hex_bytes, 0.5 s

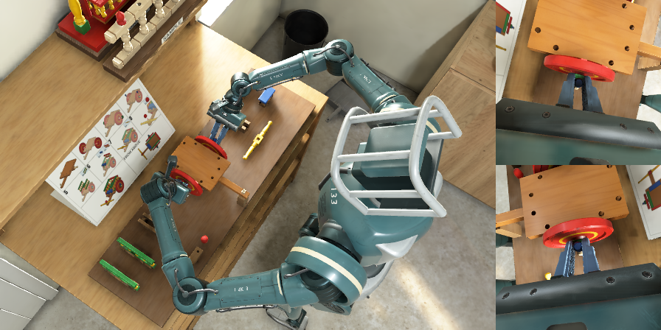R -6 1426 707, -35 78 -52, -84 -1 55, 14. L -108 1426 549, 26 86 44, 86 0 -51, 14. Base. Camera 1547, 6 92 40, 100 -7 0

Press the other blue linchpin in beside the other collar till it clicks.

7B27FC85B800800800FEF7CC80385A80180281EFFF800800800
